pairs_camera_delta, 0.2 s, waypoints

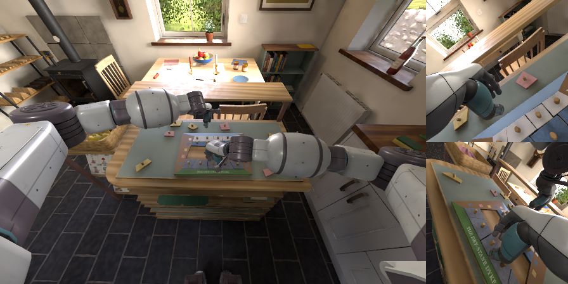R 6 94 710, -3 61 79, -58 -65 49, 33, tips 21 28 154, 34 81 155, 9 82 154. L -37 -118 852, 2 62 79, -12 78 -61, 26, tips 22 -34 153, 33 -81 154, 9 -81 154. Base. Head 0 49. Camera 662, 0 -66 -75

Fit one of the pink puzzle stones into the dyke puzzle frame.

R: position x=+30 y=-9 z=-12 rotation rx=+0.0 ry=+2.3 rz=+2.6 grip=-5 thumb thumb_x=+0 thumb_y=+6 thumb_z=-1 index index_x=-1 index_y=+1 index_z=+0 middle middle_x=+0 middle_y=+0 middle_z=+0 | L: position x=+21 y=-3 z=+8 rotation rx=+0.0 ry=-0.7 rz=-0.8 grip=+1 thumb thumb_x=+0 thumb_y=+0 thumb_z=+0 index index_x=+0 index_y=-1 index_z=+0 middle middle_x=+0 middle_y=-1 middle_z=+1 | base forward=+0 left=+0 turn_left=+0.0 | head pan=+0.0 tilt=-0.1
